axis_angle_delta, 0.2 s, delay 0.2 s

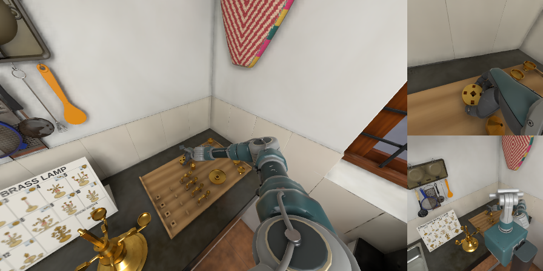R 655 -346 35, 32 40 -86, 77 -64 -1, 35, tips 14 12 125, 14 80 125, 6 44 66, -9 40 58, -21 39 53. Base. Head -40 38. Camera 120 -61 700, 60 -50 -62, -64 -77 0

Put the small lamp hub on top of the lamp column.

position: -0.1 0.1 1.9; rotation: -0.01 -0.40 -0.92 0.1; gripper: 2.0; thumb: 0.2 3.3 -0.7; index: 0.4 -3.2 -0.8; middle: 0.0 0.1 -0.3; ring: -0.1 0.2 -0.2; little: 0.0 0.1 -0.1
base: 0.0 0.0 0.0
